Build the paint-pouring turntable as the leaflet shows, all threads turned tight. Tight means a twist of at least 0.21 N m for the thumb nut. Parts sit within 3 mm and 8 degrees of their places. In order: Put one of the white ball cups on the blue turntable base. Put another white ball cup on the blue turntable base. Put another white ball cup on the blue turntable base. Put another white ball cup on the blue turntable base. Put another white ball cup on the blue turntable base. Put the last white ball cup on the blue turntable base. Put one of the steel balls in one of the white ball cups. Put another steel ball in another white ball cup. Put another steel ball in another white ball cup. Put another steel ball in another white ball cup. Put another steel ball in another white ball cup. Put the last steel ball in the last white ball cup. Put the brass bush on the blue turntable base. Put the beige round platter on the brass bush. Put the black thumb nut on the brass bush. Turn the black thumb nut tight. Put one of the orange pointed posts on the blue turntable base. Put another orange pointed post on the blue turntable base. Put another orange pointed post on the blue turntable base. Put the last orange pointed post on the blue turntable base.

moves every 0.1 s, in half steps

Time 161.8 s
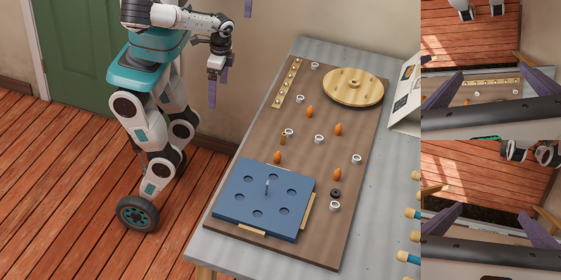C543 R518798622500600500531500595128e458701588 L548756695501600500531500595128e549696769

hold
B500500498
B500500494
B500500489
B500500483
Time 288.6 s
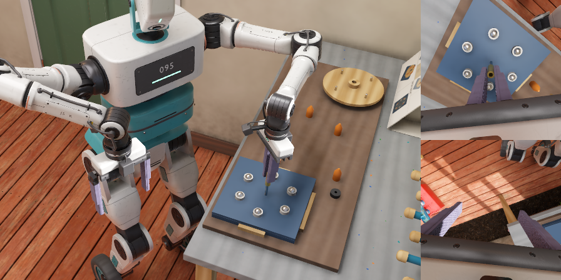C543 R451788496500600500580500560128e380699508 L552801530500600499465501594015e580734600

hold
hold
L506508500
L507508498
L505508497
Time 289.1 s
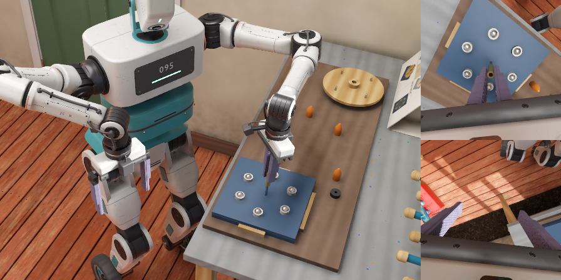C543 R451788496500600500580500560128e380699508 L553801530499600500465500594015e580734600

L503508497
L504508495
hold
L501508496
L500508497
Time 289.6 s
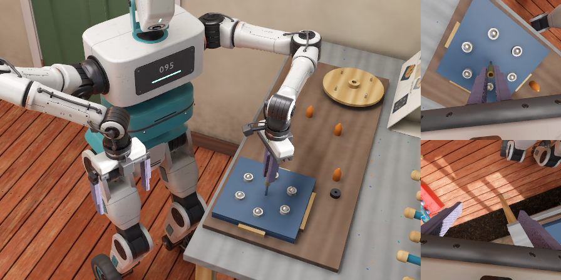C543 R451787496500600500580500560128e380699508 L552801529500600501465499594015e580734599

hold
L500506500
hold
L499506502
L500508503
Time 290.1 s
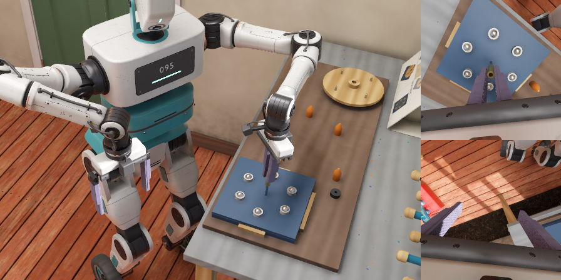C543 R452788496500600500580500560128e380699508 L552801530500600500465500594015e580734600

L503508503
hold
hold
L503508500
hold
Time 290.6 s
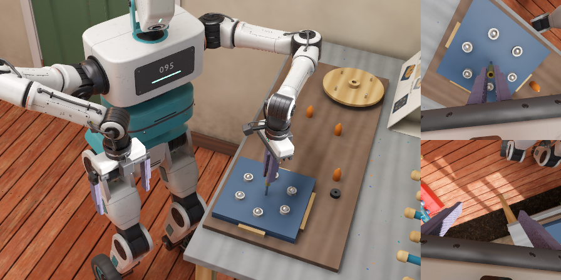C543 R451788496500600500580500560128e380699508 L552801530500600500465500594015e580734600

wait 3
L502508501501502498500
L502508501501504498500
L503508500500502500500
L503508500500496500500
L502508501500492500500
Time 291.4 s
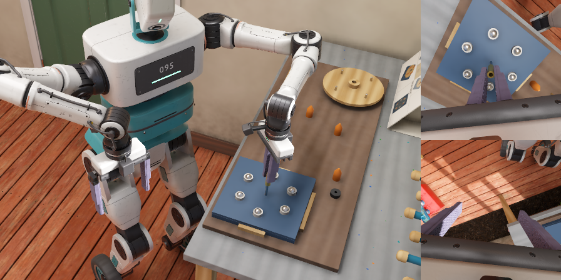C543 R451788496500600500580500560128e380699508 L552801530500600500466500594015e580734600

L502508501500496497500
L502508501501504498500
L503508500500508500500
L503508503500504500500
L503508503500496500500
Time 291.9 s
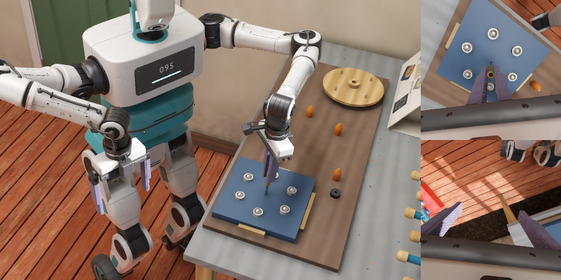C543 R451788496500600500580500560128e380699508 L552801530500600499467500594015e580734600

L503508500501492498500
hold
L504508501501502498500
L504508501500508500500
L503508500
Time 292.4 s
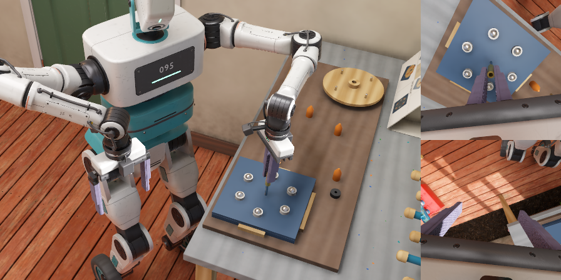C543 R451788496500600500580500560128e380699508 L553801530500600500466500594015e580734600

L504508498501498498500
L501508498501492498500
hold
L501508498498500499500
L501508498498506499500
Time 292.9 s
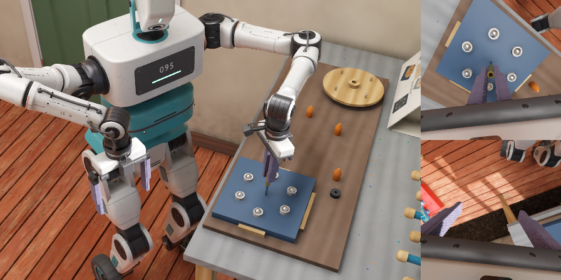C543 R451787496500600500580500560128e380699508 L552801530500600500464500593015e580734599

L501508498500506500500
L500508500500502500500
L500508500500494500500
L500508500500492500500
L499508502500498500500
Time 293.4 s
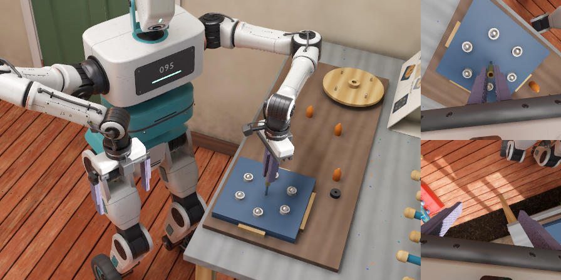C543 R452788496500600500580500560128e380699508 L552801530500600500464500593015e580734599

L500508503500506500500
L502508501500508500500
hold
L503508503500496500500
L504508501500492500500
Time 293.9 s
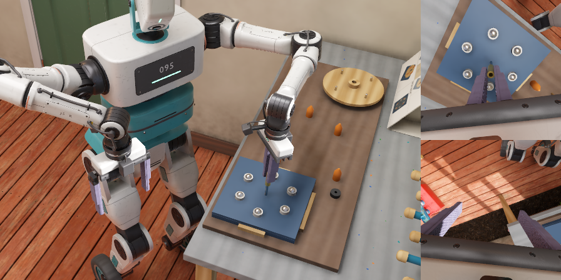C543 R451788496500600500580500560128e380699508 L552801530500600499466501594015e580734600

hold
L504508498501502498500
L504508498501506498500
L504508495
L503508497500498497500
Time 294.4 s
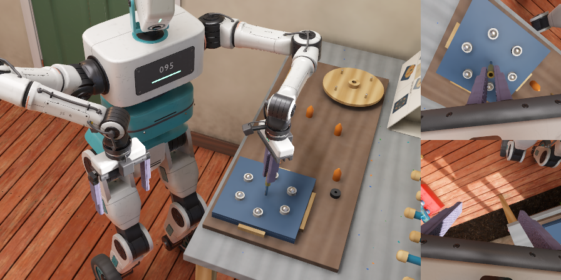C543 R451787496500600500580500560128e380699508 L553801530499600500466500594015e580734600

L503508497498494499500
L502508494
L501508496500500500500
L498508496498506499500
L498508496498506499500
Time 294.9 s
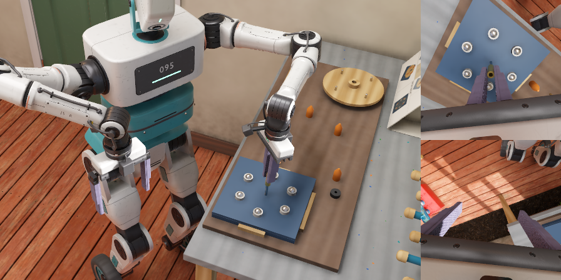C543 R452787496500600500580500560128e380699508 L552801529500600501465499594015e580734599

L500508497500500500500
L500508500499494502500
L500506500497494500500
L500508500
L502508501500504500500
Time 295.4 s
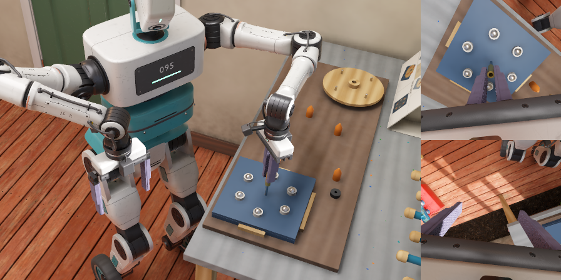C543 R452788496500600500580500560128e380699508 L552801529501600499464501593015e580734600

L503508500502508501500
L503508500500502500500
L502508501500496500500
L502508501500492500500
L503508500501496498500
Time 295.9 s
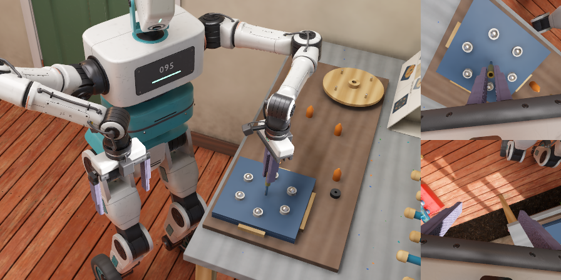C543 R451788496500600500580500560128e380699508 L552801529500600500464500593015e580734600

L503508500501504498500
L503508503500508500500
L502508501500504500500
L503508500501496498500
L504508501501492498500
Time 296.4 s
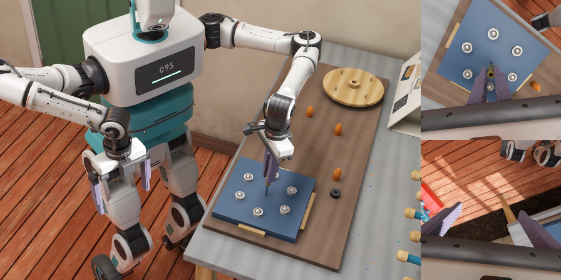C543 R451787496500600500580500560128e380699508 L552801529500600500465500594015e580735599

L503508503
L502508501500502500500
L503508500501508498500
L502508501
L503508503500498500500
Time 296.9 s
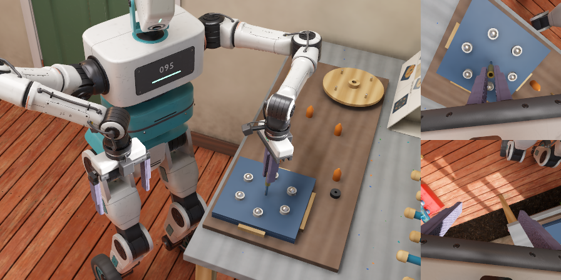C543 R451788496500600500580500560128e380699508 L552801529500600500467500594015e580735599

L503508503500492500500
hold
L500508503501500498500
L503508503501506498500
L503508503501508498500
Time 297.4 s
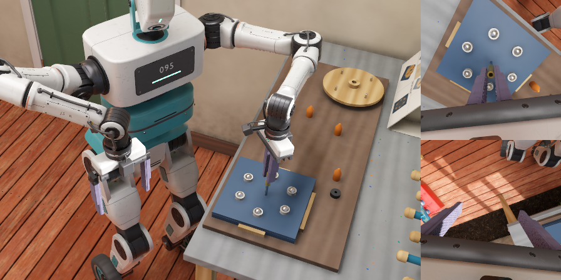C543 R451788496500600500580500560128e380699508 L552801530500600499464501593015e580735600

L503508503501502498500
L505508504501494498500
L504510501500492500500
L504508501501498498500
L506508500501504498500
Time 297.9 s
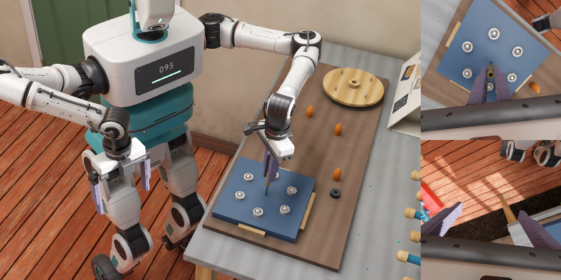C543 R451787496500600500580500560128e380699508 L553801530500600499464501593015e580735600

L504508498501506498500
hold
L503508500500496500500
L503508497500492500500
L501508498
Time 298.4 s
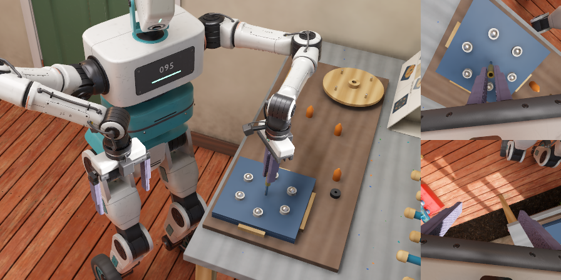C543 R451788496500600500580500560128e380699508 L553801530499600500464500593015e580735600

L498508499500504497500
L500508500498508499500
hold
L500508500500498500500
L499508502500492500500
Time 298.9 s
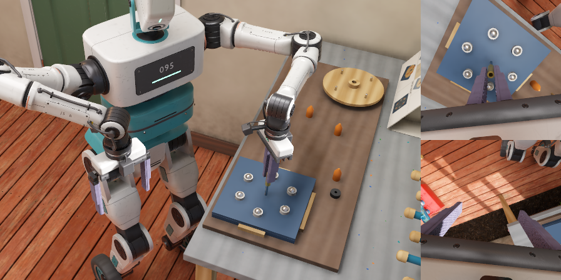C543 R452788496500600500580500560128e380699508 L552801530500600500466500594015e580735600

L500508503
L502508501502502501500
L503508503503508500500
hold
L503508503500500500500
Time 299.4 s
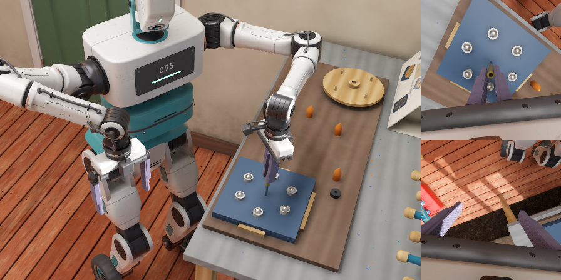C543 R451788496500600500580500560128e380699508 L552801530500600500467500594015e580735600

L504508501500494500500
L506508500501494498500
hold
L506508500501504498500
L504508498500506497500
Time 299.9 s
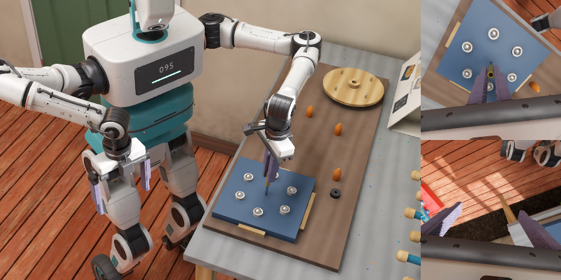C543 R451788496500600500580500560128e380699508 L553801530499600500464500593015e580735600

L504508495500502497500
L504508498500496497500
L504508498498492499500
L503506497500496500500
L503506497500504500500
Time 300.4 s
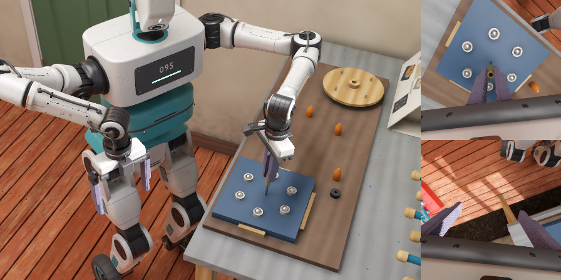C543 R451787496500600500580500560128e380699508 L553801530500600500463500593015e580735599

L503508500498508499500
L504508498498504499500
L503508497500496500500
L501506498500492500500
L503508500
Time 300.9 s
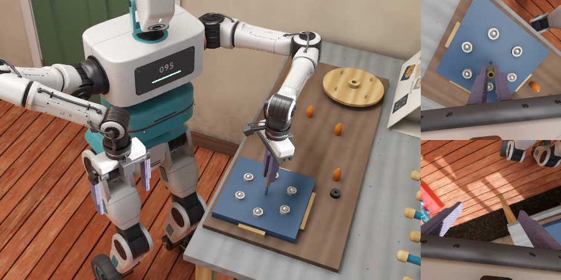C543 R451788496500600500580500560128e380699508 L553801530499600500464499593015e580735599

L501508498498502499500
L501506498500506497500
L501506498500506497500
L503508500500500500500
L504508498500494500500
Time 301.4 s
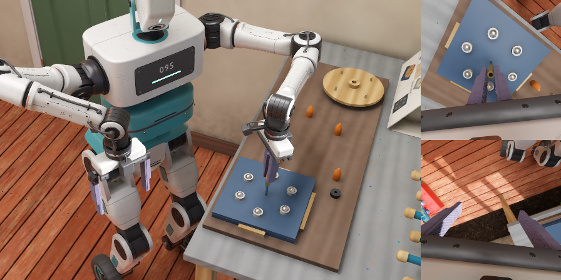C543 R451788496500600500580500560128e380699508 L552801529500600500467500594015e580735600

L501508498500494500500
L501506498498500499500
L504508498498506499500
L503508497500506500500
L501506498500500500500
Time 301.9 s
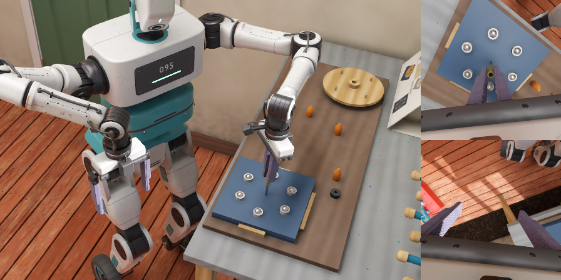C543 R451787496500600500580500560128e380699508 L553801529500600500467500594015e580735600

L501506498498494499500
L501508496498492499500
L501508498500498500500
L500506500500506500500
L498506499500508500500
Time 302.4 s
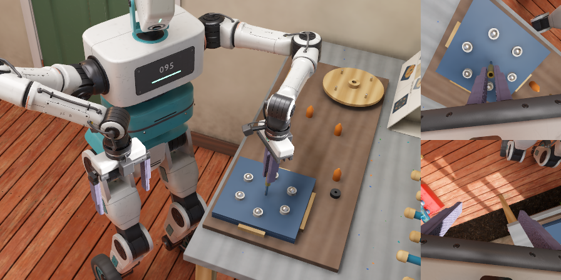C543 R451787496500600500580500560128e380699508 L552801529500600500464500593015e580735600

L500508500500502500500
L502508501500496500500
L502506501500492500500
L500508503500496500500
L502508501500504500500
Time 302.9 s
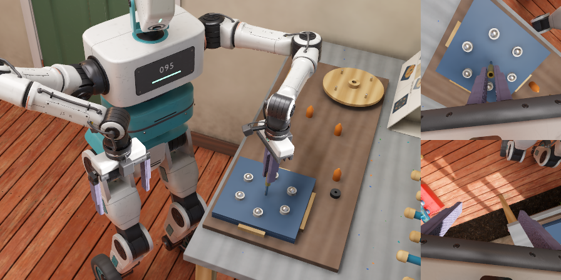C543 R451788496500600500580500560128e380699508 L552801530500600500464500593015e580735600

L503508503500508500500
hold
L503508500501498498500
L503508500501494498500
hold
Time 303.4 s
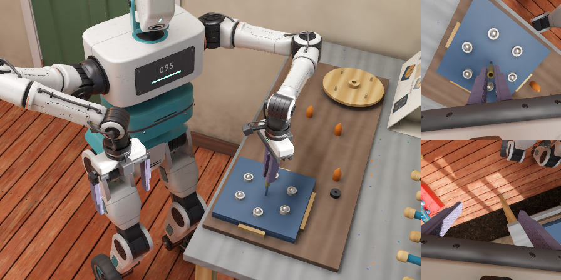C543 R451788496500600500580500560128e380699508 L553801530500600500465500594015e580735600

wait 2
L503512500
L503516500501500498500
L503522500
L503526500
L501500498500500500500
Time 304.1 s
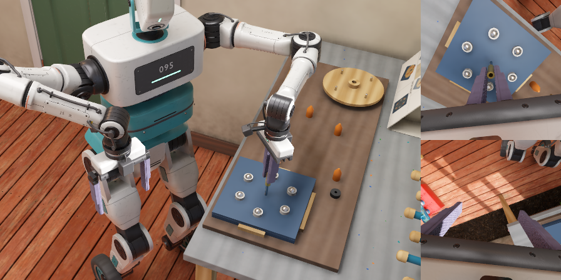C543 R451787496500600500580500560128e380699508 L553801530500600500465500593015e580735600

L503498500
hold
hold
hold
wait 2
L503504500
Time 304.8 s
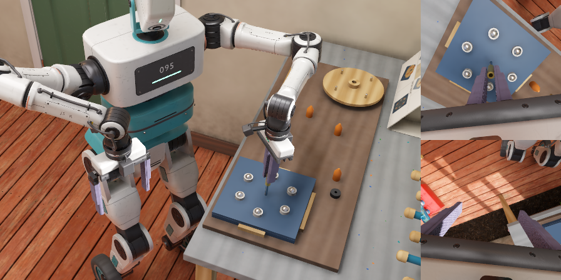C543 R452787496500600500580500560128e380699508 L553801530500600500465500594015e580735600

L503508500
L503512500
L503518500501502498500
L501500498500500500500
hold
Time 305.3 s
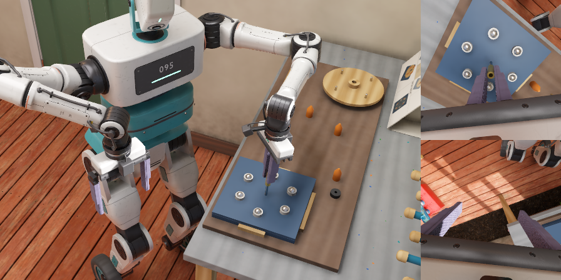C543 R451787496500600500580500560128e380699508 L553801530500600500465500594015e580736600

hold
R500498500
hold
hold
L502500501500502497500
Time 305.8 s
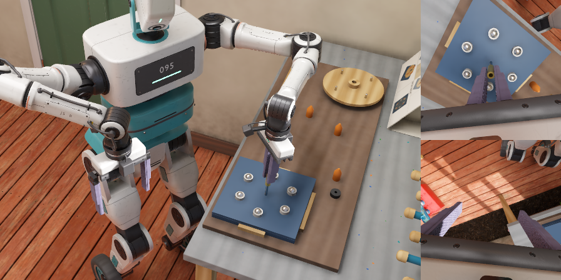C543 R452787496500600500580500560128e380699508 L553801530500600500465500594015e580736600

hold
L502498501501500498500
hold
L502500501
L502502501
hold
L502504501
L502506501
hold
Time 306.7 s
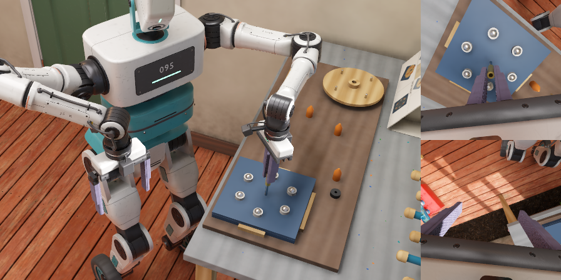C543 R451787496500600500580500560128e380699508 L553801530501600500465500594015e580736600

L502508501
hold
hold
L502504501
L502500501
L500500500
L500498500
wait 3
L500498500
L500496500
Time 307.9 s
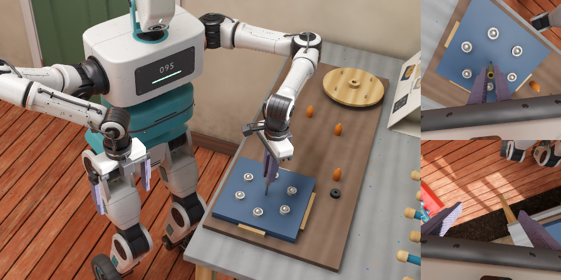C543 R452787496500600500580500560128e380699508 L553801530501600500465500594015e580735599

hold
L500500500
L500502500
hold
L500502500
hold
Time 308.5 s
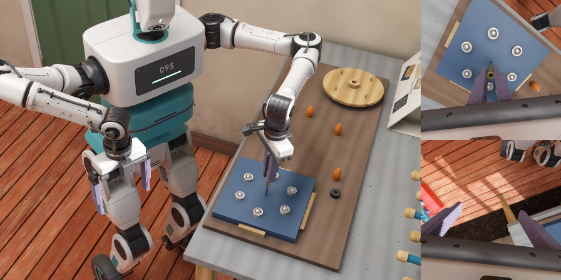C543 R452787496500600500580500560128e380699508 L553801530501600500465500594015e580735599

hold
hold
hold
L498502499
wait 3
L499500502
hold
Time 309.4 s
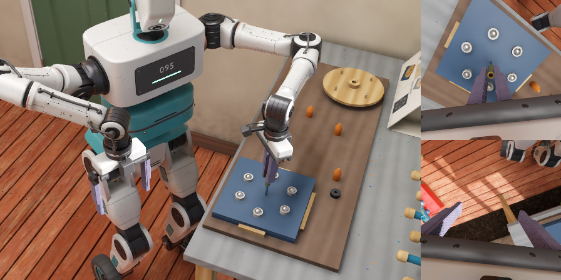C543 R452787496500600500580500560128e380699508 L552801530501600500465500594015e580736599

L500502500
hold
hold
L500502500
L500504500
hold
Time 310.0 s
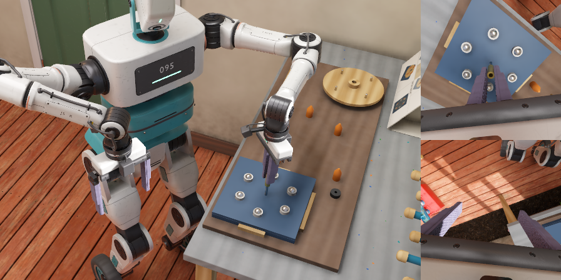C543 R452787496500600500580500560128e380699508 L552802530501600500465500594015e580736599

hold
hold
L500506500
L500512500
L500520500
L500524500
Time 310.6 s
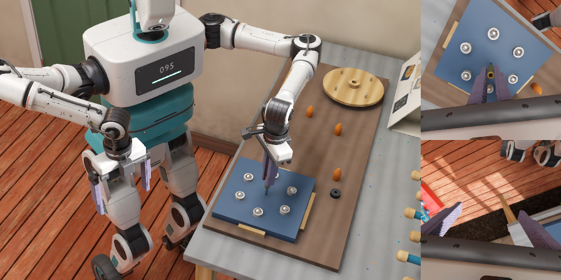C543 R452787496500600500580500560128e380699508 L552805530501600500465500594015e580737599

L500526500
L500526500
L499524502
L500520500
L500516500
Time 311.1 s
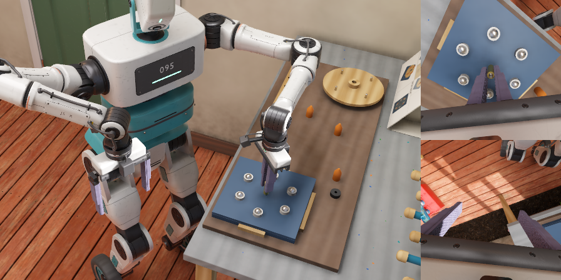C543 R452787496500600500580500560128e380699508 L552811530501600500465500594015e580740599

L500512500
L500508500
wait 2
L500502500500500500513
L500500500
hold
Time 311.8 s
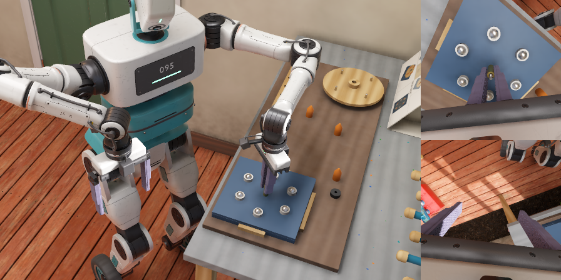C543 R452788496500600500580500560128e380699508 L552813530501600500465500594015e580741599

hold
hold
L500498500
L500496500
L500490500
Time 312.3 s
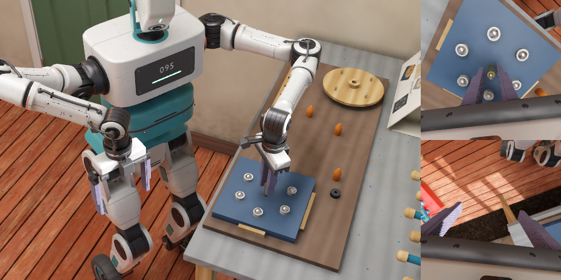C543 R452787496500600500580500560128e380699508 L552813530501600500465500594028e580741599

L500476500
L505460504
L523450520
L542450540500500500532
L560464559
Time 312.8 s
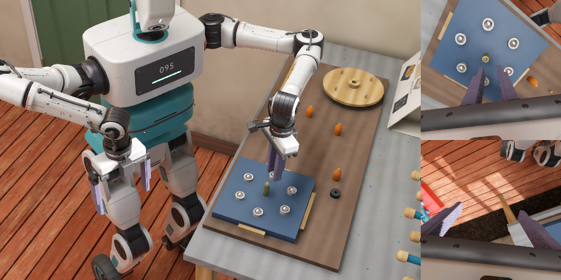C543 R452788496500600500580500560128e380699508 L559801536501600500465501594028e583736605

L572484569
L574498576
L574502579e517500587
L574504579e511498590
L572506579
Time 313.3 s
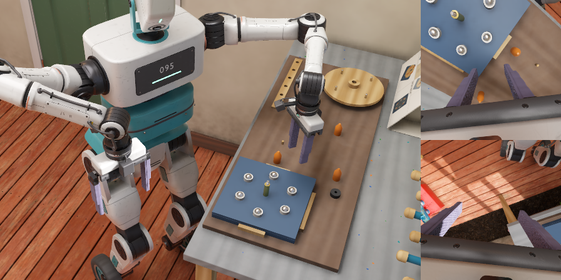C543 R452787496500600500580500560128e380699508 L579801557501600499465501594060e588737629

L570508581
L572508582
L570506583
L568506584
L565506584
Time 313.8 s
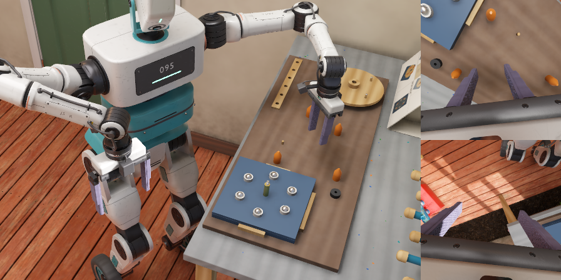C543 R452787496500600500580500560128e380699508 L596802577500600500465500594060e587740652

L565504584
L565504587
L564506588
L561508588
L560506590
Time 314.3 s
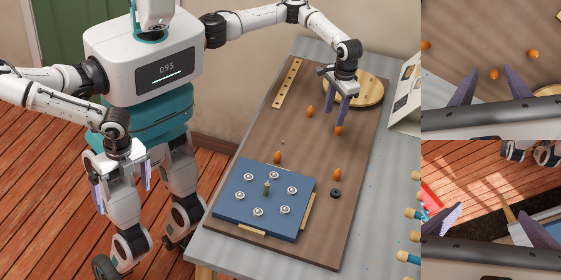C543 R452787496500600500580500560128e380699508 L615804604500600500465500594060e580742669

L558506591
L557506590
L555506591
L554506593
L554506593
